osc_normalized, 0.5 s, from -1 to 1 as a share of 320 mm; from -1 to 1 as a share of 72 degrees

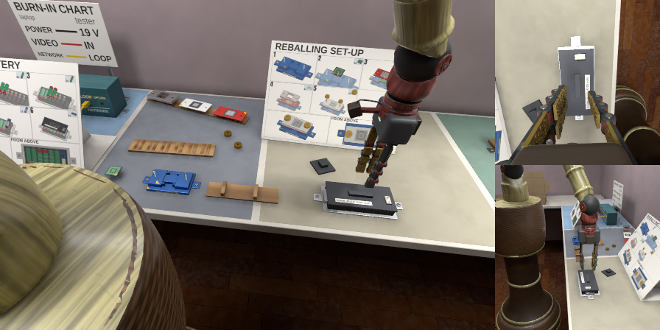R 567 -383 108, 0 0 -100, -96 -30 0, 38. Base. Camera 19 -302 569, 67 28 -69, 41 -91 2

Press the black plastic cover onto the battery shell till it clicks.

[0.000, -0.003, 0.163, 0.000, 0.000, 0.000, 0.24, 0.000, 0.000, 0.000]
